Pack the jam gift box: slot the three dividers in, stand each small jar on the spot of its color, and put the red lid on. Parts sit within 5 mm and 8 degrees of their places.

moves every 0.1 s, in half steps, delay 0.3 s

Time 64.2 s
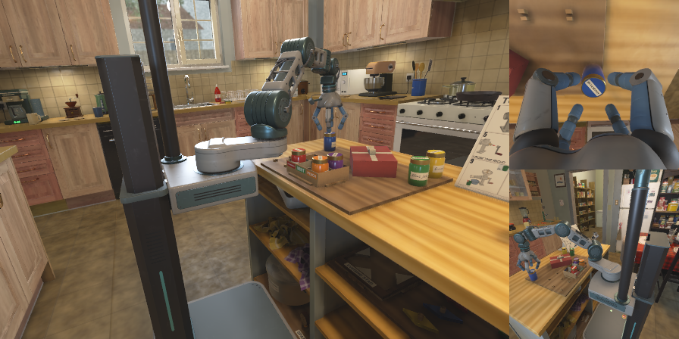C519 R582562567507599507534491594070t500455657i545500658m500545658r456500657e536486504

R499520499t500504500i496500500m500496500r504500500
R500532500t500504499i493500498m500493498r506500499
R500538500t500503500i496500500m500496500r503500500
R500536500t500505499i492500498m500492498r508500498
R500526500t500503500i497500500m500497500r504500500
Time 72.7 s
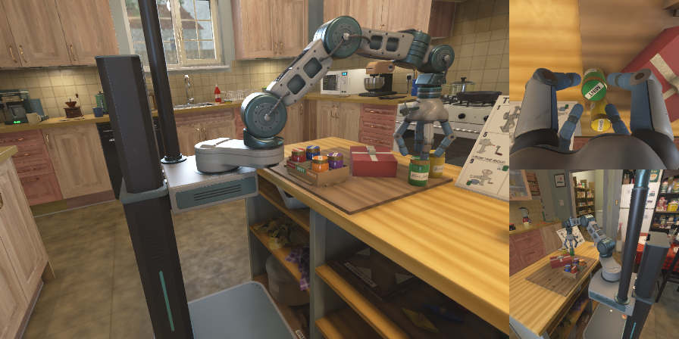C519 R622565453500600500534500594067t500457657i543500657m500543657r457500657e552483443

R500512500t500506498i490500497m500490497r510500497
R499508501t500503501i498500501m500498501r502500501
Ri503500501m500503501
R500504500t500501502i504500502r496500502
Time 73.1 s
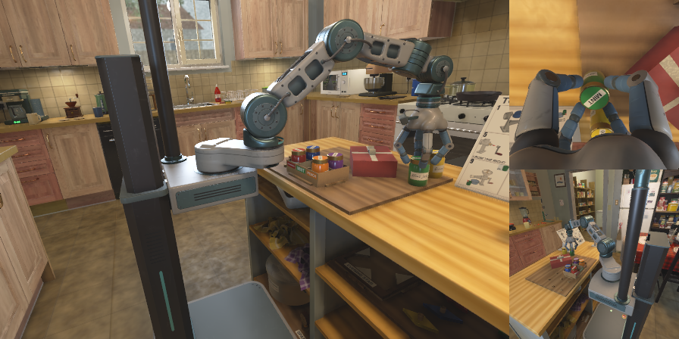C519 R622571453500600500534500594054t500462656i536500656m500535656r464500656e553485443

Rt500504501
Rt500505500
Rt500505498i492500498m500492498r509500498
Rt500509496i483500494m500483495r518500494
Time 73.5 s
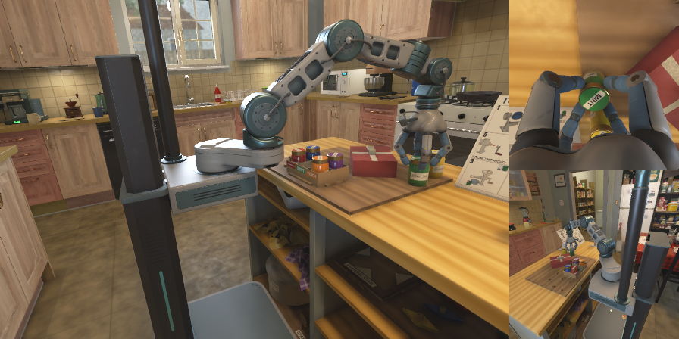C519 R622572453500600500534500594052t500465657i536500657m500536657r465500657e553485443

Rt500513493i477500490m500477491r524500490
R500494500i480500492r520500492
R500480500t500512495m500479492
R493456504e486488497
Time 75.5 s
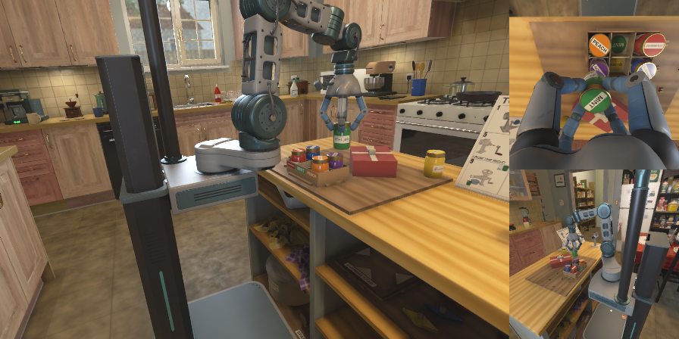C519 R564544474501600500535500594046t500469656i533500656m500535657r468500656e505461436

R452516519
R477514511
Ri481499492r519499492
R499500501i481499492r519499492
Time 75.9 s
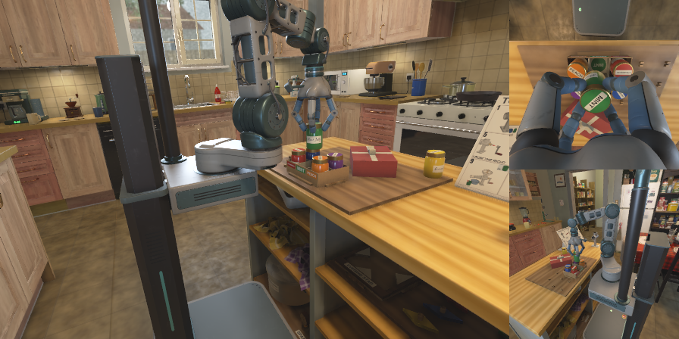C519 R544545481501600500535500594046t500469656i533500656m500534657r468500656e497461430

Rt500510496i481499492r519499492
Ri481499492r519499492
R501500499i481499492r519499492
R500506497501500499500i481498493r519498492
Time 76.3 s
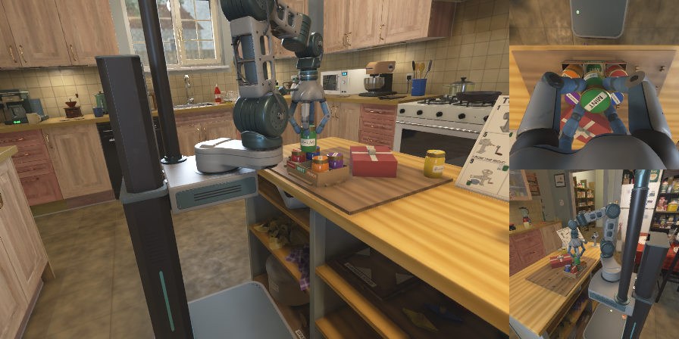C519 R541547482500600500534500594046t500469656i533500656m500534657r468500656e497461429

R499514496504500499500t500510497i481498493r519498492
R499528496i481498493r519498492
R500544497i481498493r519498492
R500558500i481498492r519498492
R500564500i481498492r519498492
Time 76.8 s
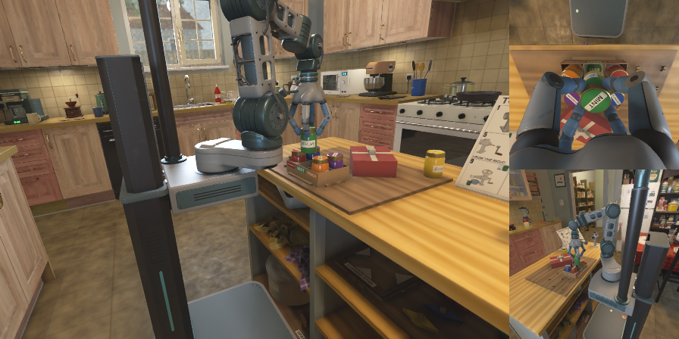C519 R541549482500600501534499594046t500469656i533500656m500534657r468500656e496461429

R500562500i481498492r519498492
R500556500i481498492m501478491r519498492
R500540500i481498492m501478491r519498492
R499528499t500508497i485498494m500483493r515498494
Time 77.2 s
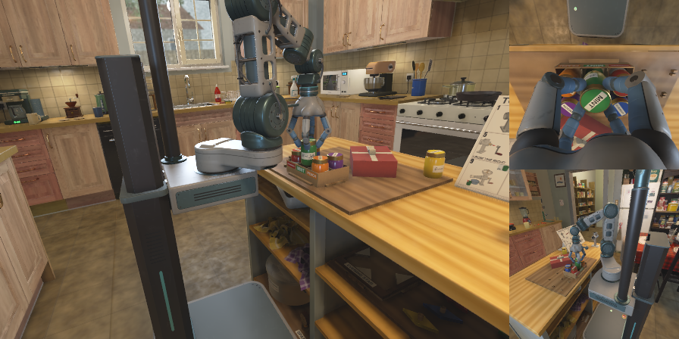C519 R541561481500600502535498594046t500469656i533500656m500534657r468500656e500460433

R497516500t500503499i495499498m500494498r505499498
R499506501t500499500i501500500m500501500r499500500
Rt500497500i503500500m500503500r497500500
R500502500t500496500i504500500m500504500r496500500
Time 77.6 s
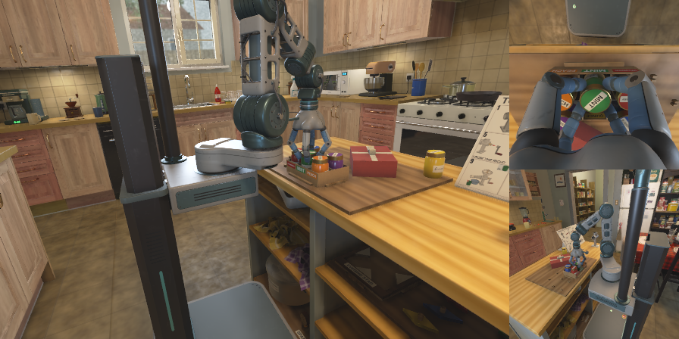C519 R541571481500600502535498594046t500469656i533500656m500534657r468500656e504460438

hold
Rm500501500
Rt500497500r498500500
R500492500t500497501i501500501r498500501
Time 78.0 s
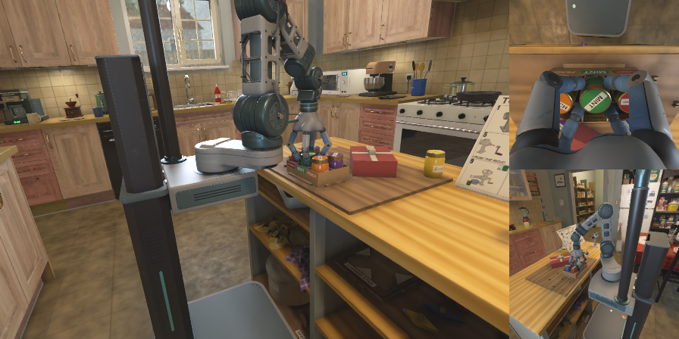C519 R541572481500600502534498594054t500465656i537500657m500538657r465500656e504460438

R500480500t500497501m500500501r498500501
R500460500r498500501
R500442500
R510440499t500494500i505500500m500505500r494500500
R526454498499498499500
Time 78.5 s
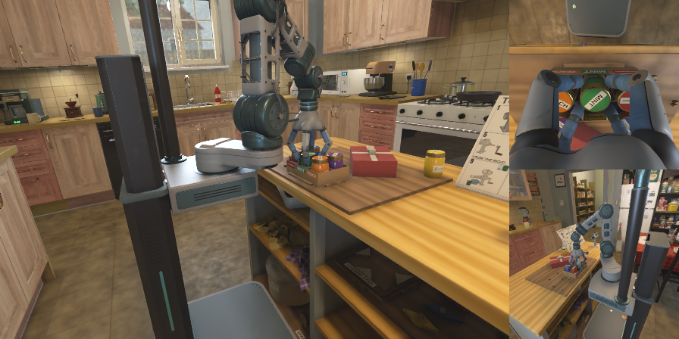C519 R541570481500600502534498594058t500462657i539500657m500539657r462500657e503460437

R552472494499496499500t500496500
R582488487499496499500
R604498484499498496500e553508529
R614504482499496496500e562512530
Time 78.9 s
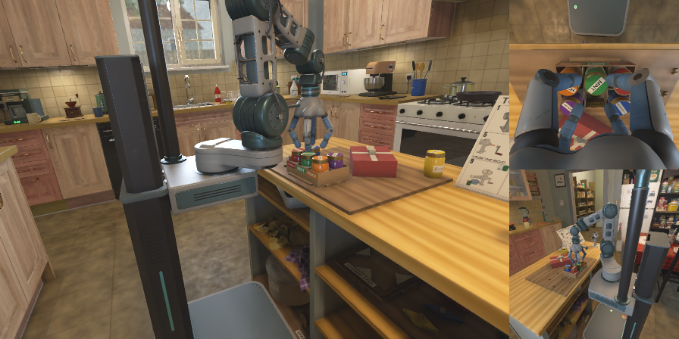C519 R543559481501600502534498594066t500457657i542500658m500542658r458500657e499460433

R612504481499496496500e564516530
R615504484500496494500
R615504484500496494500
R615504481500496494500
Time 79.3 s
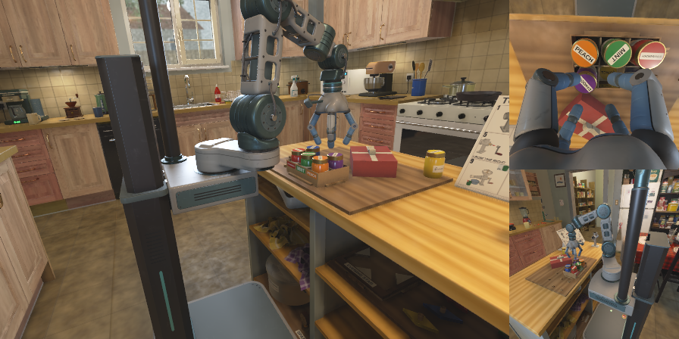C519 R563557478502600501531498595069t500456657i544500657m500544657r456500657e509462439

R618504484499496496500
R616504485499496496500
R615504484500496494500
R615504484499496493500
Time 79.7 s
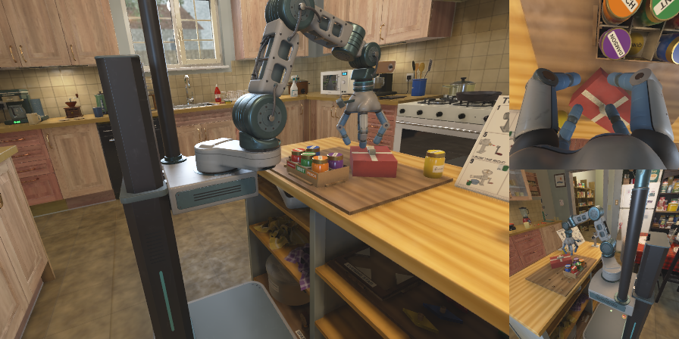C519 R587558475504600501528498596069t500456657i544500657m500544657r456500657e524466445

R615504484499496493500
R616504485
R612506484500498494500
R605508485500496494500
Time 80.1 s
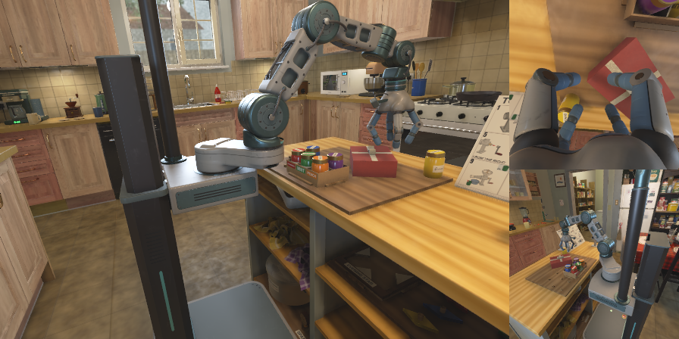C519 R612558471506600501525498597069t500456657i544500657m500544657r456500657e541475449

R582510490
R554516495499498496500
R527514499
hold
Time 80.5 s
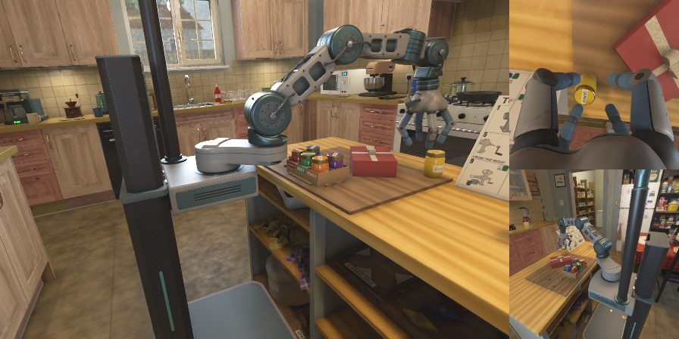C519 R635559468509600501523497597069t500456657i544500657m500544657r456500657e558489454

R503502500
hold
hold
R500508500
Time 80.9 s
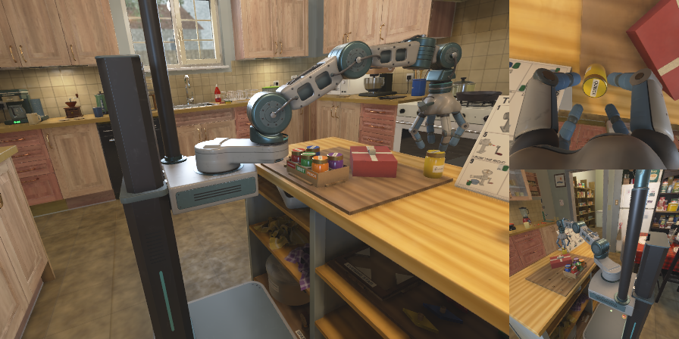C519 R642562467510600501522497598069t500456657i544500657m500544657r456500657e564496456

R500518500t500504500i496500500m500496500r504500500
R500532500t500504499i494500499m500494499r506500499
R500540500t500503500i497500500m500497500r503500500
R500536500t500505499i492500498m500492498r507500498
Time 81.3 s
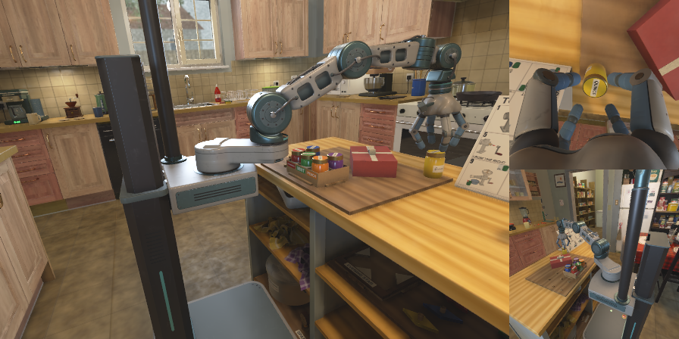C519 R642563468510599501522497598069t500456657i544500657m500544657r456500657e564496456

R499526501t500503500i496500500m500496500r503500500
R499514501t500504501i496500501m500496501r503500501
R500506500t500503501i498500501m500498501r502500501
R501504499t500504501i496500501m500496501r503500501
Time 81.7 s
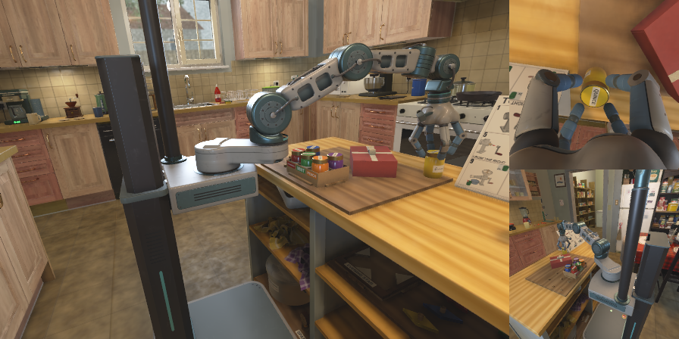C519 R642570467510599501522497598059t500460657i539500657m500539657r461500657e565498456

R500504500t500505500i495500500m500495500r505500500
Rt500506500i501500500m500499500r505500500
Rt500504498i495500498m500495498r505500498
Rt500509496i486500495m500486495r513500495
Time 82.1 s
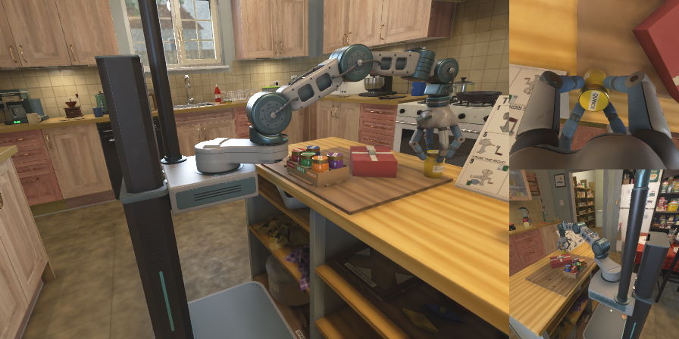C519 R642572468510599501522497598050t500465658i535500658m500534658r464500657e565498456

Rt500514494i477500491m500477490r521500491
Rt500515494i476500490m500475489r523500490
R499496499
R497486500
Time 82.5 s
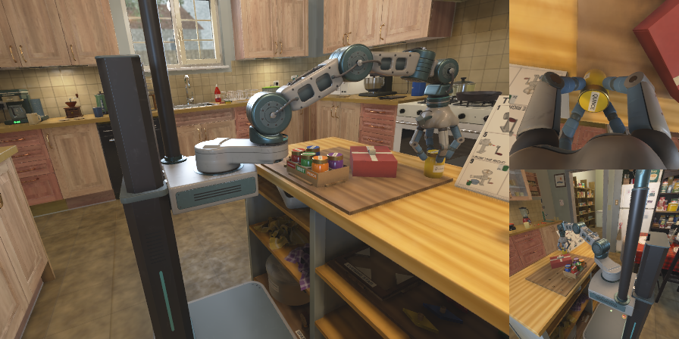C519 R642572468511599501522497598046t500468657i533500657m500533657r466500657e565498456

R490464504e489488494
R476440507e476466492
R456428509
R433428517
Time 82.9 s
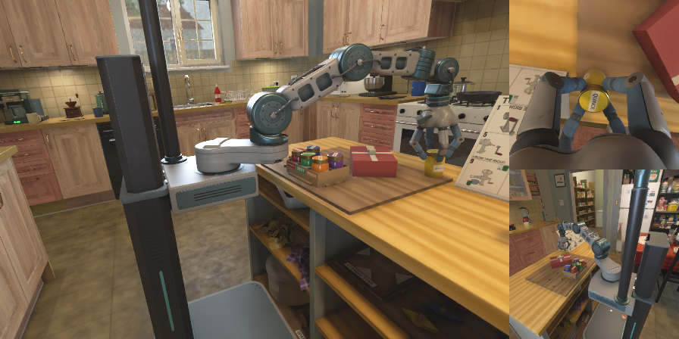C519 R642571468510599501522497598045t500468657i532500657m500532657r467500657e565498456

R416436522
R408448522
R403460524
R400468526
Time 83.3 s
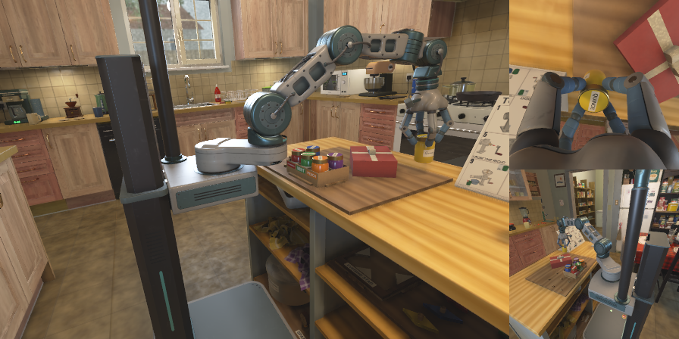C519 R631557470511599501522497598045t500468657i532500657m500532657r467500657e556487454

R399474528
R399478525
R398480526
R398482526
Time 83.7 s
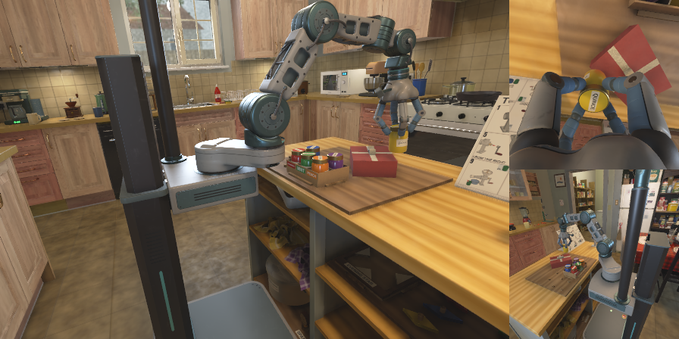C519 R611550475511599501522497598045t500468657i532500657m500532657r467500657e539473451

R398484529
R399486528
R398488526
R398490526
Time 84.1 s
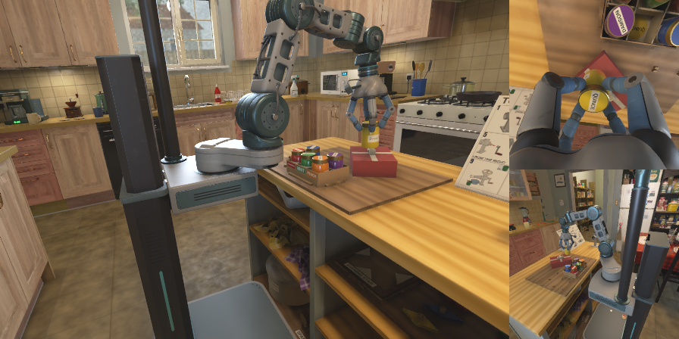C519 R589546480511599501522497598045t500468657i532500657m500532657r467500657e522465447

R402496525
R412502524
R432510518
R460514513
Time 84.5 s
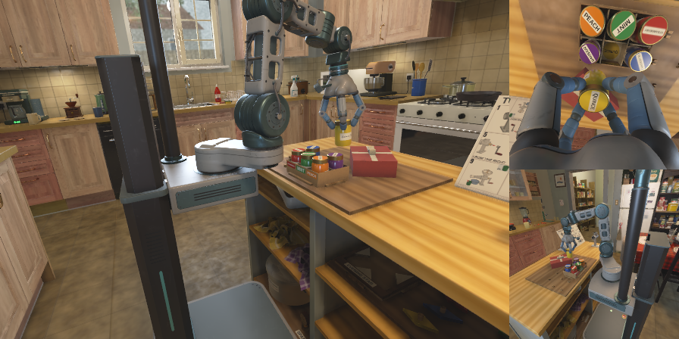C519 R568544485511599501522497598045t500468657i532500657m500532657r467500657e508461441

R481512507
hold
R499498501
hold
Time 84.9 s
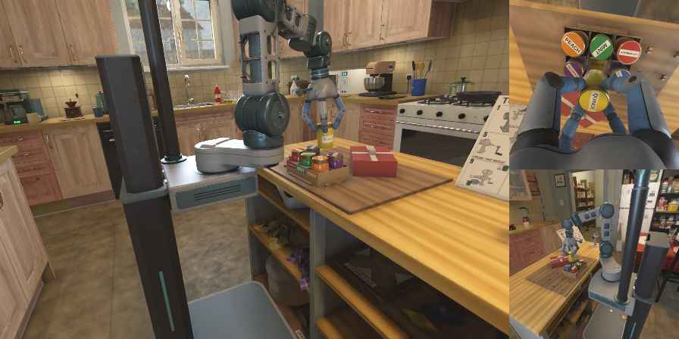C519 R556547488511599501522497598045t500468657i532500657m500532657r467500657e503460437

hold
R500504500499500504500
R500514500498500507500
R499532501500500506500i477501490r522501491
R500546500i477501490r522501491
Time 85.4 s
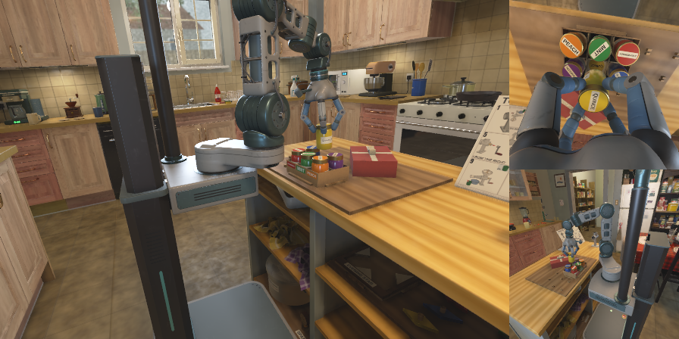C519 R555547488510599501522497598045t500468657i532500657m500532657r467500657e503460437

R500556500i477501490r522501491
R500560500i477501490r522501491
R499560499i477501490r522501491
R499554499i477501490r522501491e521512516
